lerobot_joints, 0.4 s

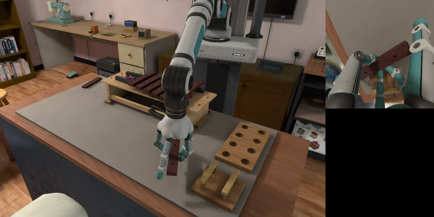R joints -1 67 51 0 62 -103, 778 18 72, 0 0 -100, -24 97 0, 30, tips 0 -23 146, 104 -34 137, 12 19 146, -13 19 146, -104 -34 136. Torso joints 711. Base. Camera 1327 190 571, -81 -31 -50, -36 93 0
{"j1.pos": -1.4, "j2.pos": 66.7, "j3.pos": 51.3, "j4.pos": -0.1, "j5.pos": 61.6, "j6.pos": -102.7, "grip.pos": 19, "thumb_x.pos": 0.0, "thumb_y.pos": -22.6, "thumb_z.pos": 146.3, "index_x.pos": 104.4, "index_y.pos": -33.8, "index_z.pos": 136.5, "middle_x.pos": 12.4, "middle_y.pos": 19.3, "middle_z.pos": 145.8, "ring_x.pos": -12.9, "ring_y.pos": 19.3, "ring_z.pos": 146.1, "little_x.pos": -104.3, "little_y.pos": -33.8, "little_z.pos": 136.3, "t1.pos": 710.8, "forward.pos": 0.0, "left.pos": 0.0, "turn_left.pos": 0.0}

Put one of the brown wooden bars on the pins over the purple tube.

{"j1.pos": 3.4, "j2.pos": 51.2, "j3.pos": 71.4, "j4.pos": -0.1, "j5.pos": 57.2, "j6.pos": -102.8, "grip.pos": 9, "thumb_x.pos": 0.0, "thumb_y.pos": -11.9, "thumb_z.pos": 141.0, "index_x.pos": 95.9, "index_y.pos": -30.8, "index_z.pos": 142.1, "middle_x.pos": 9.7, "middle_y.pos": 10.7, "middle_z.pos": 142.5, "ring_x.pos": -10.2, "ring_y.pos": 10.3, "ring_z.pos": 142.6, "little_x.pos": -93.6, "little_y.pos": -30.6, "little_z.pos": 142.9, "t1.pos": 710.7, "forward.pos": 0.0, "left.pos": 0.0, "turn_left.pos": 0.0}
